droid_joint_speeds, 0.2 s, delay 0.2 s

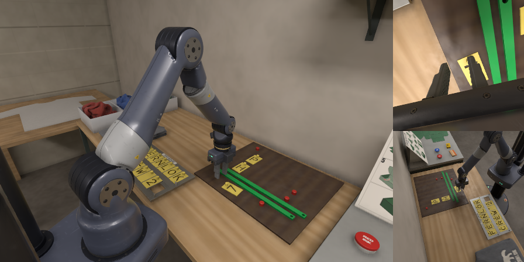R joints 18 49 90 1 41 -83, 491 -138 71, 0 1 -100, 90 -43 -1, 32. Torso joints 549. Base. Camera -200 -370 625, 80 40 -45, 44 -90 -1

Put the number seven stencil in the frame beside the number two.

[0.04, 0.16, -0.08, 0.01, -0.06, -0.19, 0.71, 0.000, 0.000, 0.000, 0.00]
